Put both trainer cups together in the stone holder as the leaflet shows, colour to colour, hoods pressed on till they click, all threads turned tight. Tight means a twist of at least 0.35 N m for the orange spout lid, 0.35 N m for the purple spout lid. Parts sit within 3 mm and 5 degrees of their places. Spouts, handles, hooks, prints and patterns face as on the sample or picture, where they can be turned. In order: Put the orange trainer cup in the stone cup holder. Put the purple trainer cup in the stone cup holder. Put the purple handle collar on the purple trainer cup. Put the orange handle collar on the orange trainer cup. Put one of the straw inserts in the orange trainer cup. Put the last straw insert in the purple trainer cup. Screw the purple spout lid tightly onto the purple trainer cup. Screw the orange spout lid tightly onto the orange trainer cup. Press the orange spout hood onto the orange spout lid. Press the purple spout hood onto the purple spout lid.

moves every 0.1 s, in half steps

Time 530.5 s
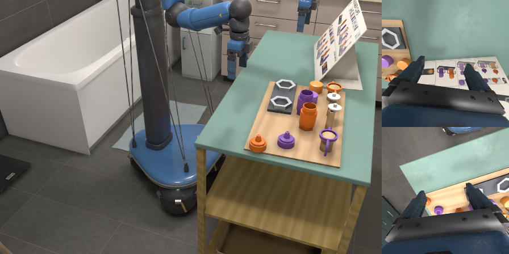C536 R539677576500600500547500588094e485642629 L623677679500600500547500588094e556633720

hold
B501497497
B502488488
B503475476
B504463465
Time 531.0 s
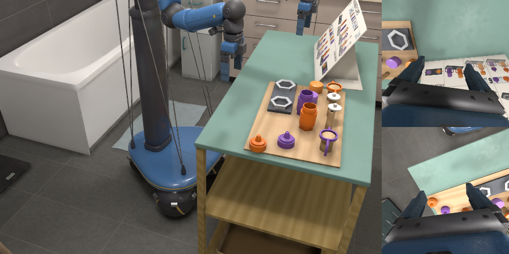C536 R531677567499600499552501586094e480642624 L620678667499600499551501586094e554633712

B506454456
B506447449
B506442445
B506441443
B506442443
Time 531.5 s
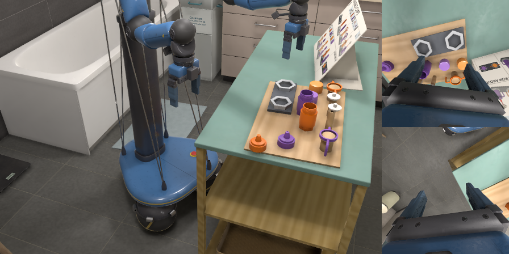C536 R487678528500600501568500573094e452642597 L594677607500600500568500573094e541633668

B505446446
B505452452
B505459459
B504468469
B503480480
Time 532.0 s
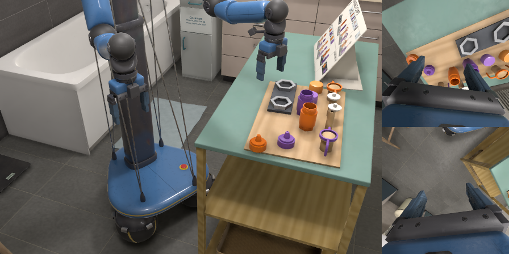C536 R451678507500600501578499562094e423642579 L569677569500600501578499562094e524633634

B502492491
B504496494
B509490487
B516480476
R494506489 B522472467
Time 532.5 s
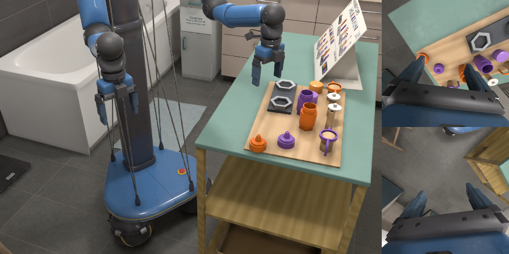C536 R443676503499600499582501558094e416642573 L564677559499600499581501558094e520633623

B527466460
B529462455
B529461455
B527464458
L504496512 B524469462
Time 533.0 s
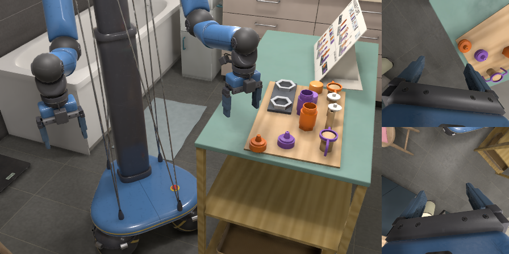C536 R405678476500600501591499542094e396642554 L534678508500600501591500542094e506633585

B519476468
B514482476
B508490487
hold
hold
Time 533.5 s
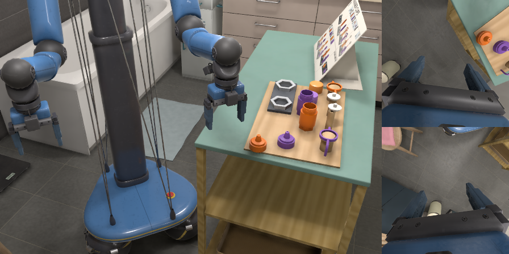C536 R392678470500600501593499537094e386642547 L523677495500600501593499537094e498633570

hold
hold
hold
hold
B500500500
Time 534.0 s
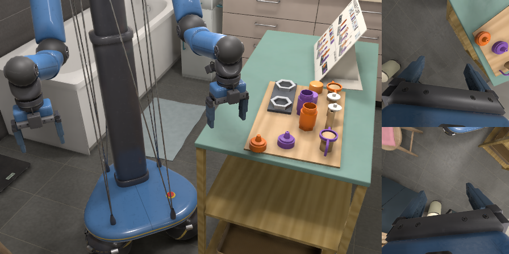C536 R393677471500600500593500537094e386642547 L524677496500600500593500537094e499633571

R500510500e500510500 L500508500e500510500
R503522503e500524500 L503522503e500524500
R502530505e500534500 L502534505e500534500
R502530501e500534500 L502532501e500534500
R499522497e501524498 L499522497e500524500
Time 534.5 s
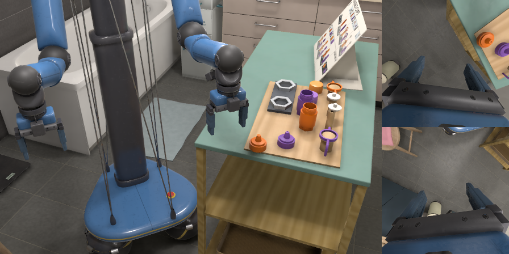C536 R394684471500600500593500537094e386648547 L524684497500600500593500537094e499640571

hold
hold
hold
hold
L501500503
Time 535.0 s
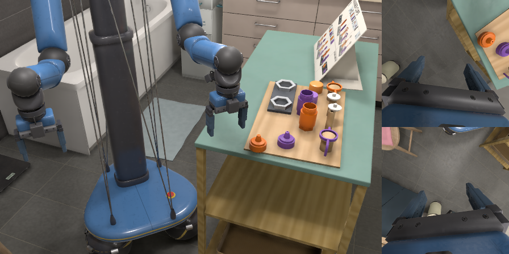C536 R393685471500600500593500537094e386649547 L524685496500600500593500537094e499641571

L508500508500500500483
R500500500 L521502517498498499500
L539504531496494498500
L560506549494492498500
L574506561493490497500
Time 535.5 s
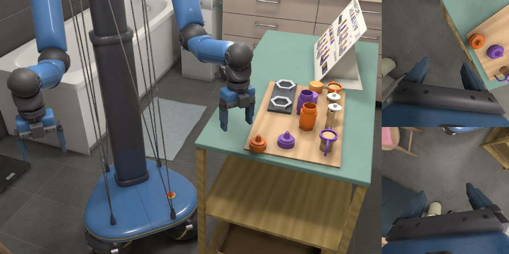C536 R393685471500600500593500537094e386649547 L535686505501600497591500541077e500643576

L581506566491490496500
L582508564492490494500
L582508564493490495500
L582508564493490495500
L582508564493490495500
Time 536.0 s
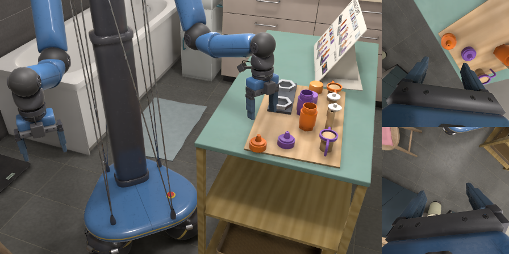C536 R393685471500600500593500537094e386649547 L555688521505599490587501549077e504647589

L582506564493490495500
L581508566492490494500
L579508565492490494500
L579506565494488493500
L582506564494488493500
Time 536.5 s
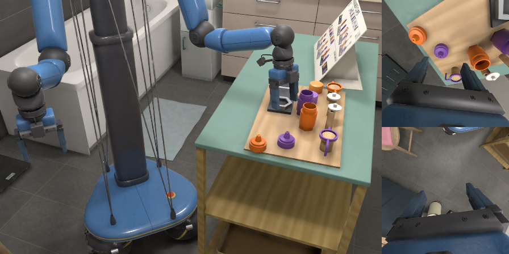C536 R393685471500600500593500537094e386649547 L580690541512598483581500559077e508648596

L583506562494490493500
L580510563494490493500
L576518562493490495500
L564526550493492495500
L539532531496494494500
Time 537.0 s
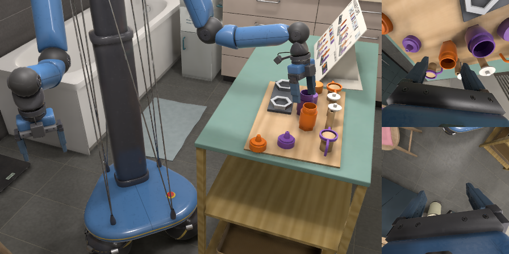C536 R393685471500600500593500537094e386649547 L600695557518596478576501565077e515647601

L514528512499496497500
L503514503
hold
hold
hold
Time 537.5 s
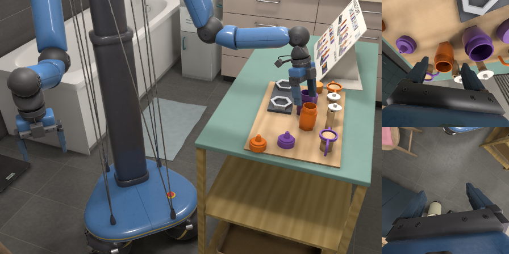C536 R393685471500600500593500537094e386649547 L601698558519596478575500566077e516647601

L502516494
L507534488500502500500
L511552483500506500500
L515560480499508497500
L511552483499506497500
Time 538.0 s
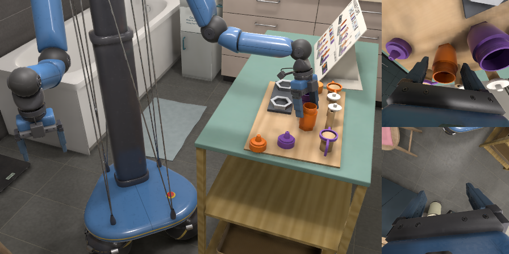C536 R393685471500600500593500537094e386649547 L603711554519595477578500563077e519645599

L506534490500504500500
L504514495
hold
L499498502
hold
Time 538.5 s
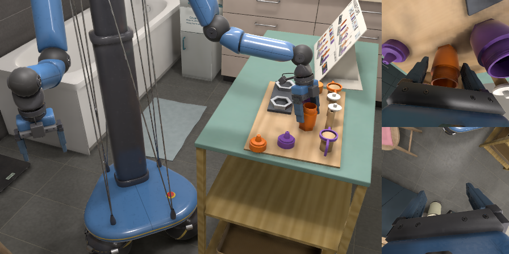C536 R393685471500600500593500537094e386649547 L604713553518596477579500562077e521644598

hold
hold
L500500500500500500478
hold
hold
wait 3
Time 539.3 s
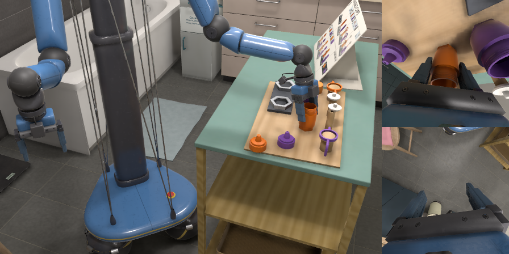C536 R393685471500600500593500537094e386649547 L604713553519595477579500562058e521644598

hold
hold
L500490500500498500495
L500470500500496500500
L501442503500492500500
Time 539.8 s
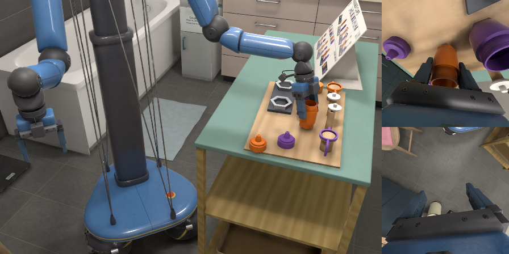C536 R393685471500600500593500537094e386649547 L604709553519595477577500564058e520644599

L499416508500486500500
L492402518500484500500
L487400531500482500500
L481418551500482500500
L475446572501482503500
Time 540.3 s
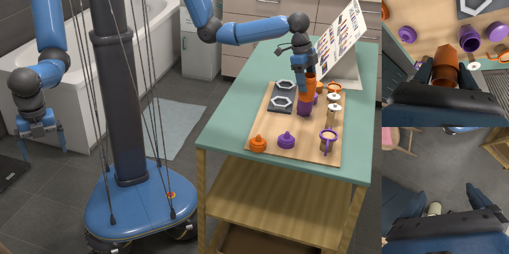C536 R393685471500600500593500537094e386649547 L602686560523595480567499574058e516647602

L471474587501482503500
L469500597500482500500
L473516603500482500500
L479520604500482500500
L489520606502482501500
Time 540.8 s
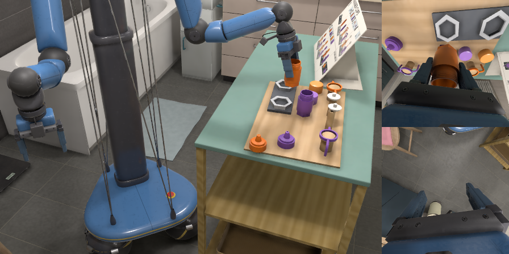C536 R393685471500600500593500537094e386649547 L593686590525595484552500585058e503651611

L500520606502480501500
L509520605500480500500
L515524606500482500500
L518534598502482501500
L517550585503482499500
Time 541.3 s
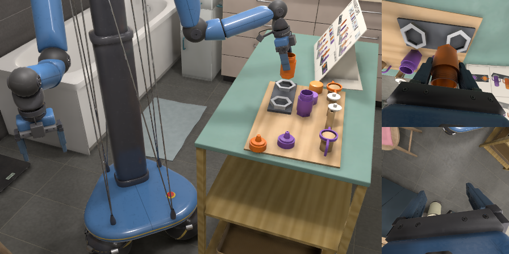C536 R393685471500600500593500537094e386649547 L597694618527596489536500593058e502652616

L512556561503486499500
L505552530500490500500
L501536509500494500500
hold
hold
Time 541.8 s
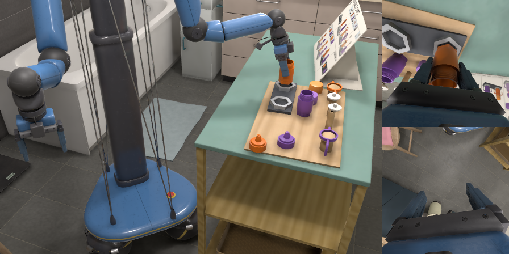C536 R393685471500600500593500537094e386649547 L597704624528596491529500596058e502652617

hold
L500500500
L502502501
L502508501500498500500
L499514502
L499520502
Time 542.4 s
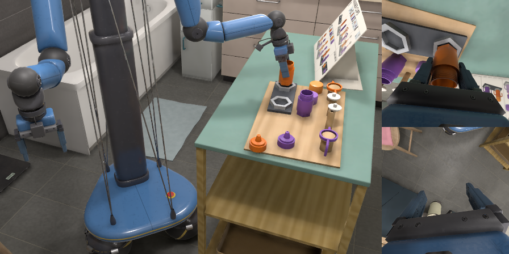C536 R393685471500600500593500537094e386649547 L598706624528596492529500596058e502652617

L500522500
L500522500
L497518501
hold
hold
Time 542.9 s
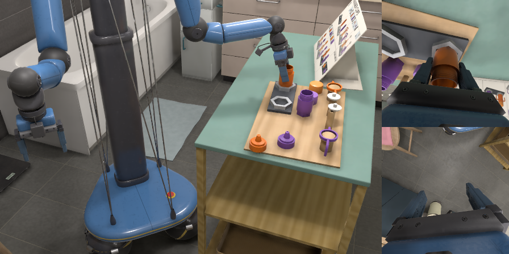C536 R393685471500600500593500537094e386649547 L598710624529595491529500596058e502652617

L497500501502500501519
hold
hold
hold
L500496500
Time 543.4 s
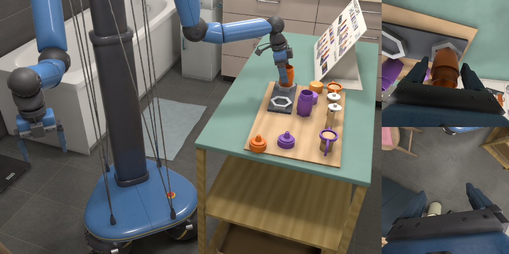C536 R393685471500600500593500537094e386649547 L597710624528596492529499596077e502652617

L500480500
L501458498
L502430496500502500500
L502408490500508500500
L504412465500512500500
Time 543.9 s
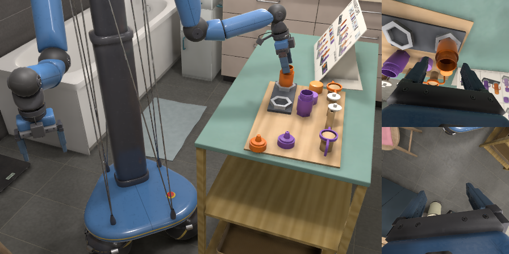C536 R393685471500600500593500537094e386649547 L598696623528596492531499595077e503651617

L506432438498514499500
L512464414499516502500
L513490399499518502500
L514508393500516500500
L511520394500516500500
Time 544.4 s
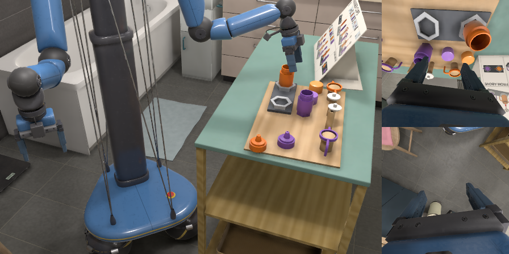C536 R393685471500600500593500537094e386649547 L601687600526596488545499589077e508650613

L510530398498516499500
L509534409498516499500
L505538440498514499500
L504538469498508499500
L502522490498504499500
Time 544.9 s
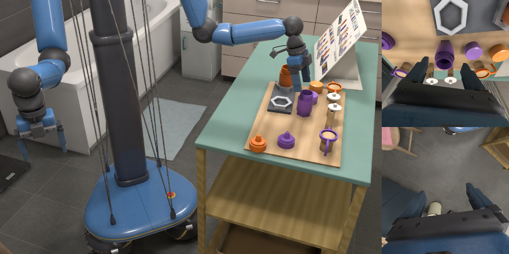C536 R393685471500600500593500537094e386649547 L603697579525596484556500583077e511649608

L501506498
hold
hold
L503516497
L509536495
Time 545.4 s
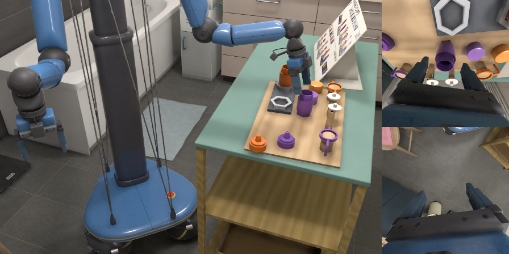C536 R393685471500600500593500537094e386649547 L603699579525595483556500583077e511649608

L515554491
L517562490
L515552491
L509534493500500500500
L503516499
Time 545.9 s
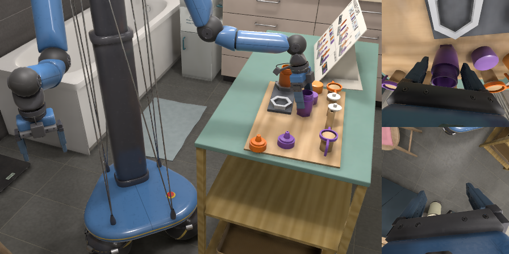C536 R393685471500600500593500537094e386649547 L607713576524596483557500583077e516647606

L500502500
hold
hold
L499500502500500500478
hold
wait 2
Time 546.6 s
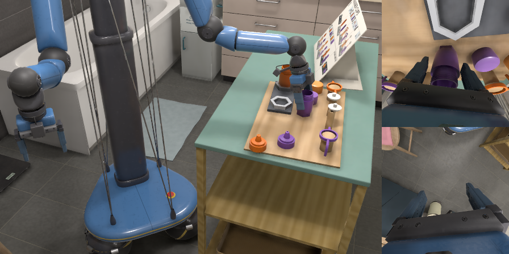C536 R393685471500600500593500537094e386649547 L607714577524596483556500583077e516647606

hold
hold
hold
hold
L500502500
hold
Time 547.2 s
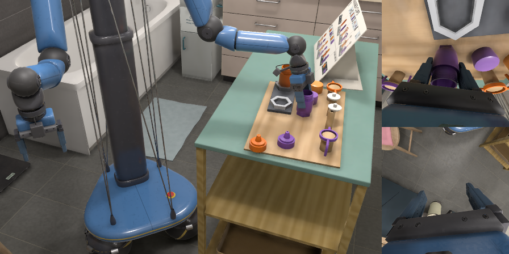C536 R393685471500600500593500537094e386649547 L607713577525595483556500583058e516647606

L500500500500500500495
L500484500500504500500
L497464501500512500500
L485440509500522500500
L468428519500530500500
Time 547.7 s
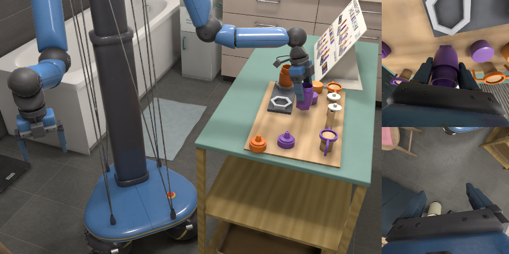C536 R393685471500600500593500537094e386649547 L605704578523595480566500575059e514648607

L447442530500534500500
L433466542500536500500
L428494544499536502506
L436514541501532503505
L459530526502522501500
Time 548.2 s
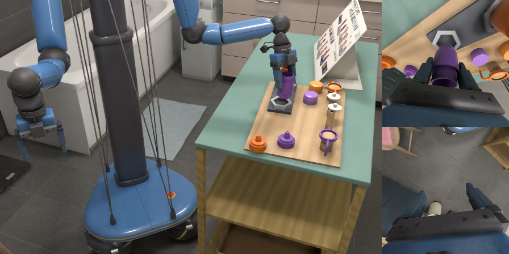C536 R393685471500600500593500537094e386649547 L588700588515596475586500551058e501652612

L483534510500514500500
L495524502
hold
hold
hold
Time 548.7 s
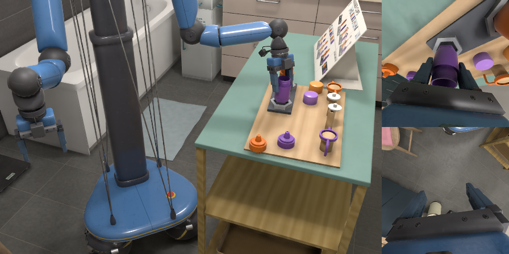C536 R393685471500600500593500537094e386649547 L587704589514596474588500547058e499652613

hold
hold
hold
L501504503
L503510503
L501516503
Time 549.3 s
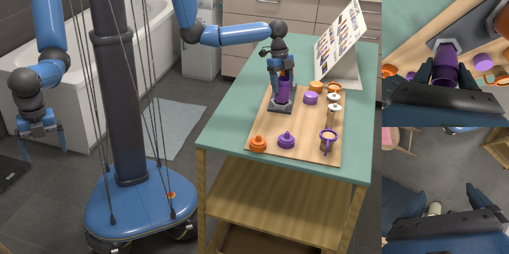C536 R393685471500600500593500537094e386649547 L587705589514596474588500547058e499652613

L499522502
L499524502
L500520500
L500510500
hold
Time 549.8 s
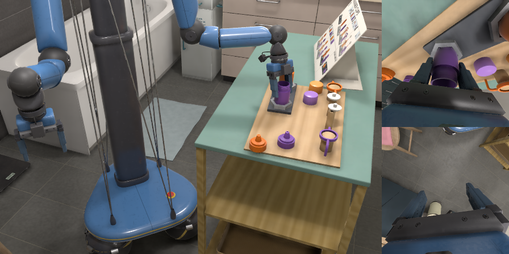C536 R393685471500600500593500537094e386649547 L587710589514596474588500547058e499652613

hold
L500500500500500500520
hold
hold
hold
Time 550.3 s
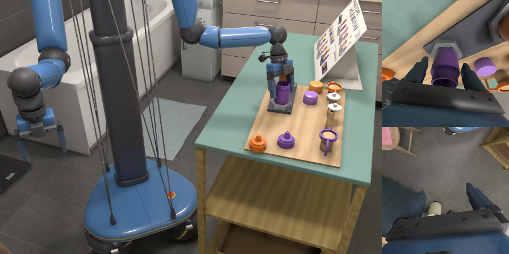C536 R393685471500600500593500537094e386649547 L587710589514595474588500547078e499652613

hold
hold
L499490502
L499470502
L501446498
L503426493
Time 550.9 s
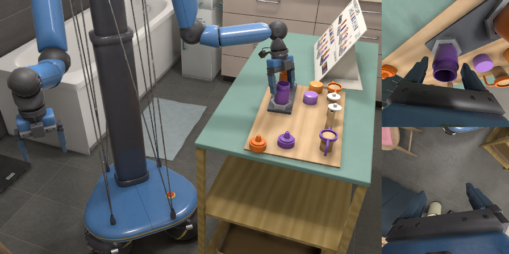C536 R393685471500600500593500537094e386649547 L587704589514595474588500547078e499652613

L509426473498500499500
L520446446498498499500
L530470422498496499500
L534492406496496498500
L537506400494496498500
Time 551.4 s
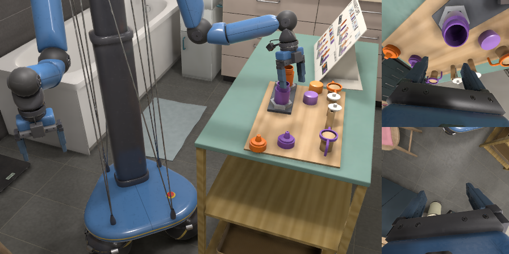C536 R393685471500600500593500537094e386649547 L592692576516595473587499549078e507650609

L537512400
L537512400496496498500
L537510400494496498500
L537512400495496496500
L536512402497496497500
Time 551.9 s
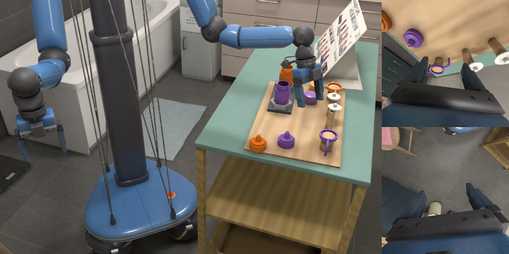C536 R393685471500600500593500537094e386649547 L603695545519594470585500552078e520644597

L535516404496498498500
L536522407494498498500
L529530425497496497500
L517536459497496497500
L506530485
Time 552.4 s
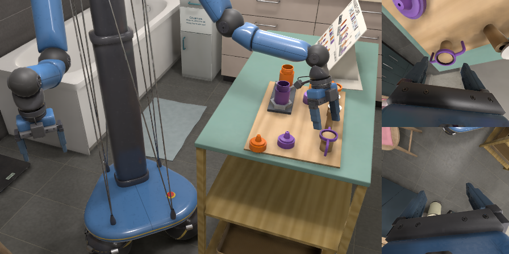C536 R393685471500600500593500537094e386649547 L612702523521592468584500555078e532633584

L501514498
hold
hold
hold
L504512495
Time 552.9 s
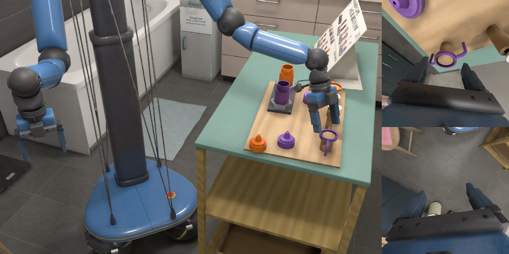C536 R393685471500600500593500537094e386649547 L612704523522592468584500555078e533633584

L506524492
L506526492
L505524493
L503514497
L501502498
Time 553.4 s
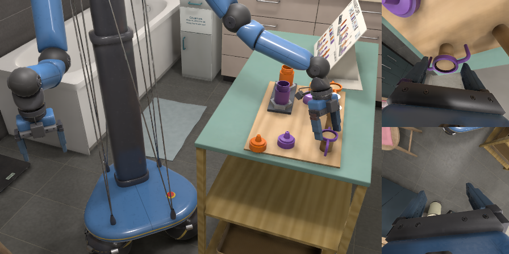C536 R393685471500600500593500537094e386649547 L613710521522592468584500555078e537628580

hold
hold
L499500502500502500478
hold
hold
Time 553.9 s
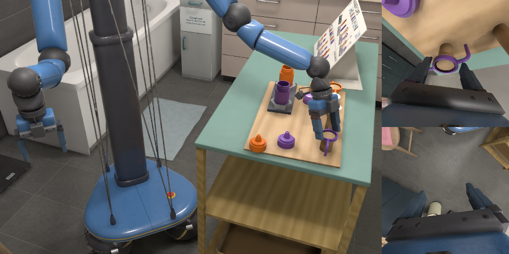C536 R393685471500600500593500537094e386649547 L613710521521592467584500554064e537628581

hold
hold
hold
L500496500500500500496
L500480500
L499460502
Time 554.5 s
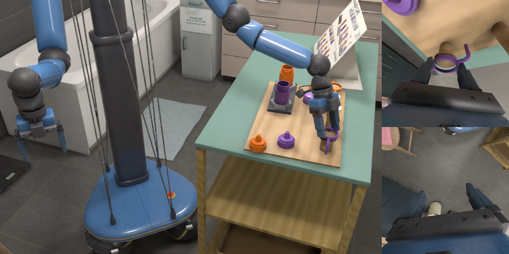C536 R393685471500600500593500537094e386649547 L613707521521592467584500554059e537629581

L497436512500498500500
L497416527
L494420552
L494436573
L491458589499498502500
